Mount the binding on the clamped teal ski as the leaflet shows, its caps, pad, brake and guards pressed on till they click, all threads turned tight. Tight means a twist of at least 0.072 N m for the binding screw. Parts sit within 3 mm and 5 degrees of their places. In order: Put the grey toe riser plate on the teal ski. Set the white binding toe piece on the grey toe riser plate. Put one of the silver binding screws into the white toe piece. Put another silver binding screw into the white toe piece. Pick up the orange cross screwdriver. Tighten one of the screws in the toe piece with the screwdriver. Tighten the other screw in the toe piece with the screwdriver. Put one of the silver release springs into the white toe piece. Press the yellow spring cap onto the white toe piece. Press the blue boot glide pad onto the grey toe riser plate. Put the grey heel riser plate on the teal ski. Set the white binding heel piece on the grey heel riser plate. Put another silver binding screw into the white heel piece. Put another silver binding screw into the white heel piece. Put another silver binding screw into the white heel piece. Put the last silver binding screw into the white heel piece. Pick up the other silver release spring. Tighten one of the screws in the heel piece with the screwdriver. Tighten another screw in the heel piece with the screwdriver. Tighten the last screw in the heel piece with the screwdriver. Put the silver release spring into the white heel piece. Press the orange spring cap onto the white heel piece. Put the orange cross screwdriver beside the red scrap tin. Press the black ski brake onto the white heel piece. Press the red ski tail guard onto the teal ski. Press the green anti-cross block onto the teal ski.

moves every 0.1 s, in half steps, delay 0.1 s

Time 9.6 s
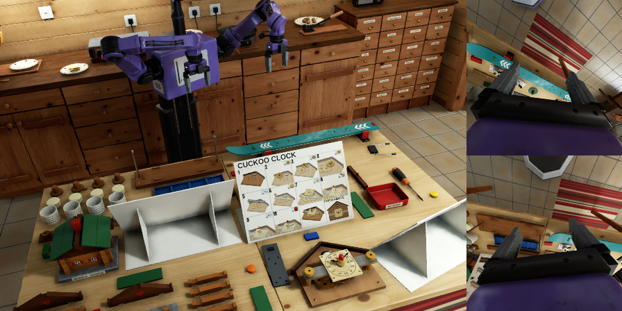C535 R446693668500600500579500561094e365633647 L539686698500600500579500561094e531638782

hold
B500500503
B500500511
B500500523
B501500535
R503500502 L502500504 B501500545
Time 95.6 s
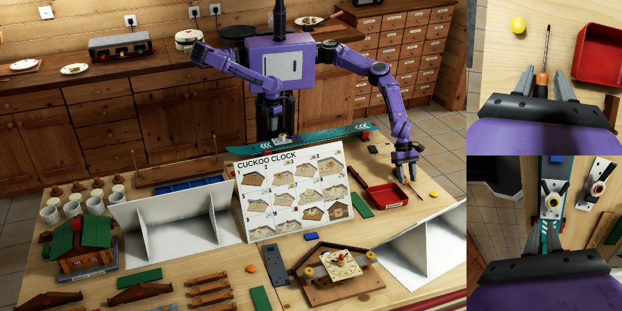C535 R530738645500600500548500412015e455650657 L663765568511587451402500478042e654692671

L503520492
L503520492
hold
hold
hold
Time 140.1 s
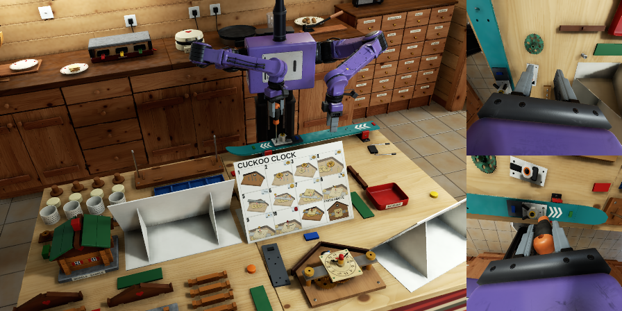C535 R533716638499600498415498448033e454650658 L590721610500600500507500400042e644655669

R500506497497542500500
R500506497497540500500
hold
R501506496500510500500
hold
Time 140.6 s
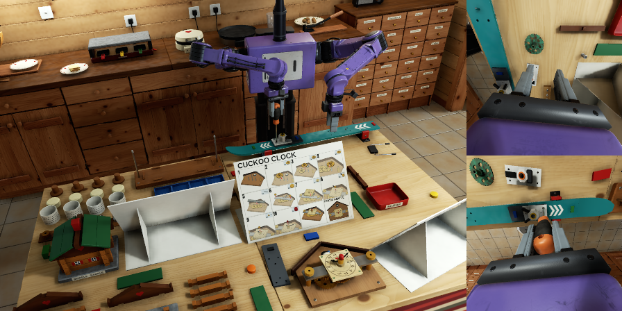C535 R533716638499600497406498465033e454650658 L590720610500600500507500400042e644655669

hold
hold
R501506496499524502500
R501506496499544502500
R501506496500544500500
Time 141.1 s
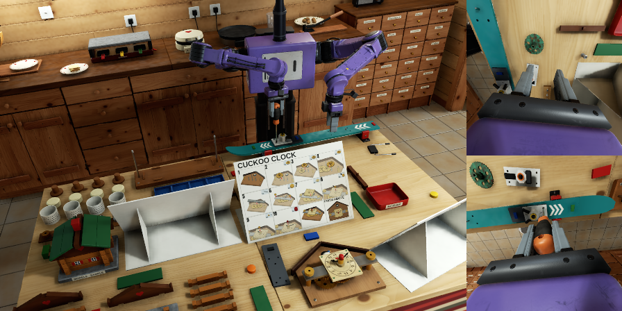C535 R533716638499600497404498471033e454650658 L590721610500600500507500400042e644655669

hold
hold
hold
hold
R501502496499494502500
R501498496499488502500
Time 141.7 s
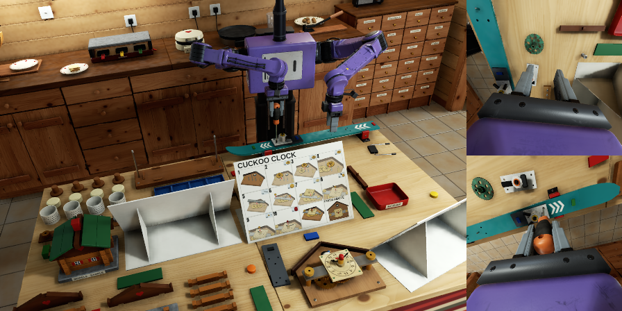C535 R533716638499600498401499486033e454650658 L590721610500600500507500400042e644655669

R501486496499486502500
R500476497500486500500
R500478500500464500500
R499488504500434500500
R499496504502410501500
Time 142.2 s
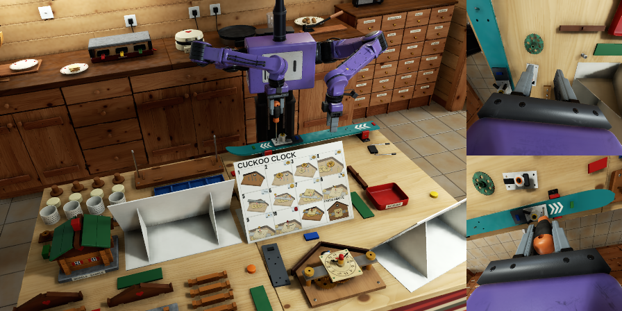C535 R533713638499600497403498475033e454649659 L590721610500600500507500400042e644655669

R499498504502400501500
R499498504502398501500
R501498506501398498500
R501500506501396498500
R501500506501396498500
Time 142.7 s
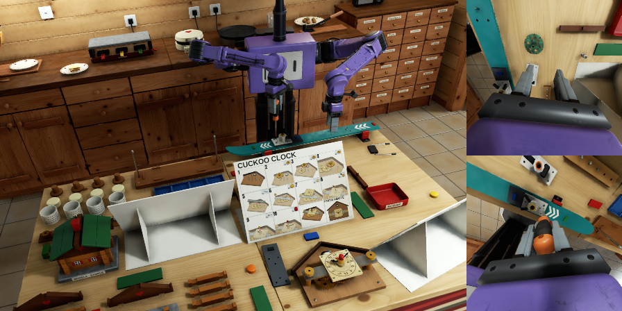C535 R533712639500600497440498420033e453648660 L590721610500600500507500400042e644655669

R498500506500396500500
R498498506500396500500
R500498507500396500500
R500498507500396500500
R501500506500396500500
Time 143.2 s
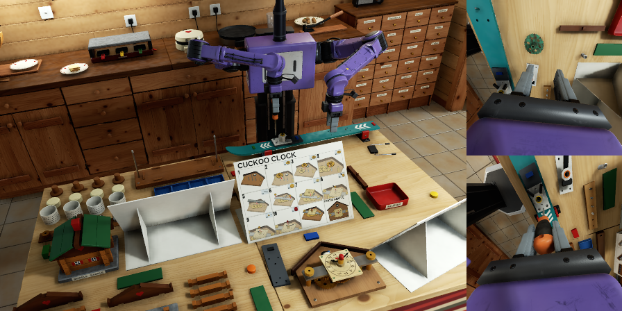C535 R533712641502600498511498401033e451648661 L590721610500600500507500400042e644655669

R499500504502396501500
R498500506503396500500
R498500506503396500500
R498502506501396498500
R498502506500396500500
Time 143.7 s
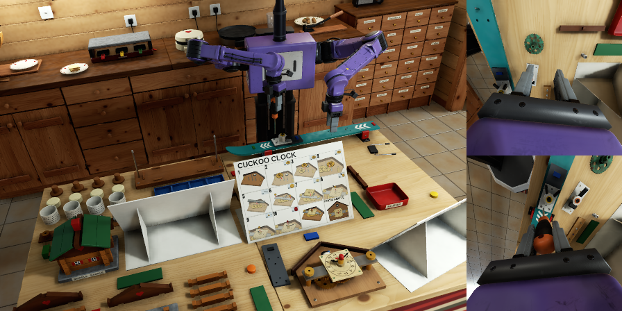C535 R532711643503600501575498434033e451648661 L590721610500600500507500400042e644655669

R499508504500400500500
R500510503500408500500
R502510501500434500500
hold
hold
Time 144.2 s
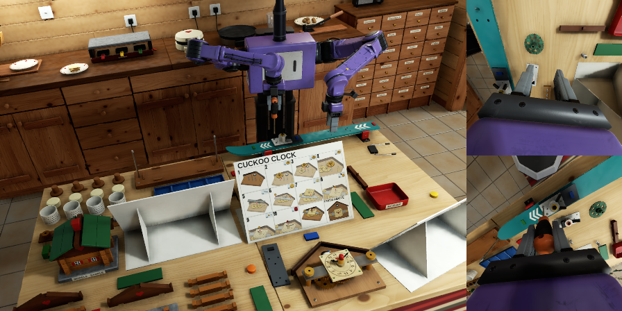C535 R532712645502600502600498499033e451648661 L590721610500600500507500400042e644655669

R500502497
hold
hold
R500510497
R500518500
R500524500
